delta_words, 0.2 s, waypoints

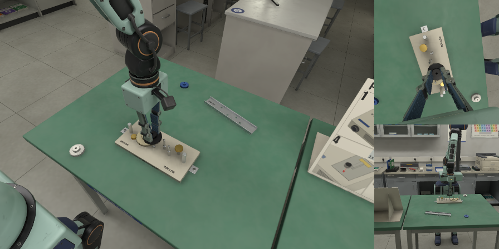R -78 470 382, 1 100 0, -52 0 -85, 25. Base. Camera 564, 4 75 66, 100 -5 0

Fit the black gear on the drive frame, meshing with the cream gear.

R down 5 tipaway 0 close 24
